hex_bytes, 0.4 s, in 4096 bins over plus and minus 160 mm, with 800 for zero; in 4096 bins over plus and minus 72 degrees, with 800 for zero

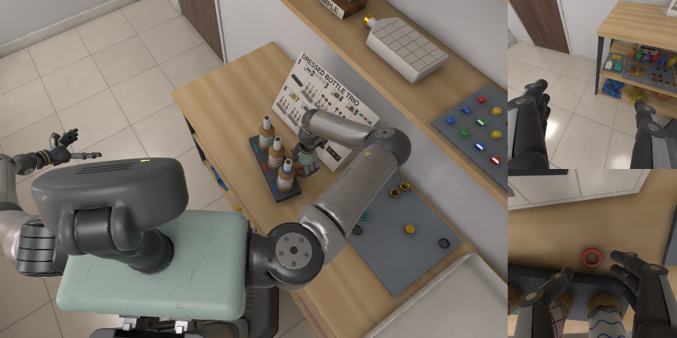R 168 1093 537, 1 100 0, 56 -1 -83, 55, tips 0 -38 145, 23 35 147, 0 35 147, -23 35 147. L -728 1063 628, 49 56 67, 78 6 -62, 126, tips 0 76 145, 23 -74 146, 0 -73 147, -23 -74 147. Base. Camera 1155, -2 90 43, 100 3 0

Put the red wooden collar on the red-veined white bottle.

8047F09A78008008009B78008168018007F17FF8007F27FF8007EE800800800800800800800000800800800800800800800800800800800800800800800
